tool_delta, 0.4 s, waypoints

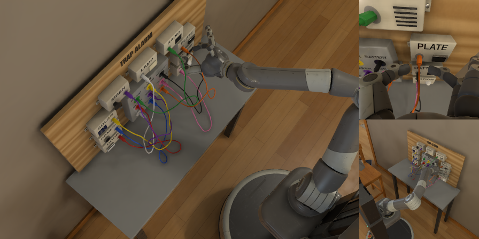R 68 1241 792, -71 39 58, 63 0 77, 40, tips 0 -32 159, 30 122 160, 0 31 160, -30 122 160. Base. Camera 1490, 2 92 38, 100 -3 0

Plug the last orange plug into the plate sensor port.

R504504434500497500501t500499499i500503497m500501500r500503497
